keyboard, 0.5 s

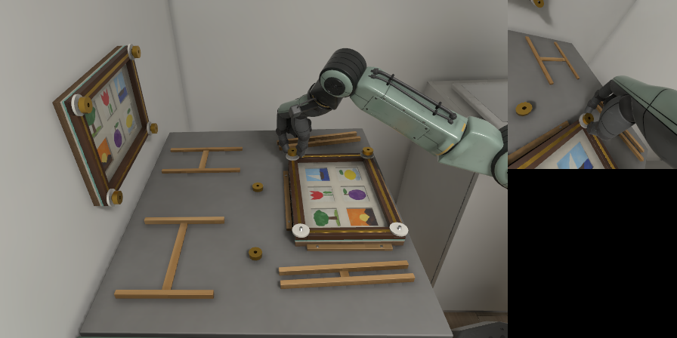R 78 472 746, -1 100 2, -47 -3 88, 4, tips 10 39 148, 31 71 150, 8 54 84, -14 50 75. Base. Camera 1306, -2 58 81, 100 4 0

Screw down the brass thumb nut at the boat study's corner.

> x4 thumb 4 -7 1 index -5 7 2
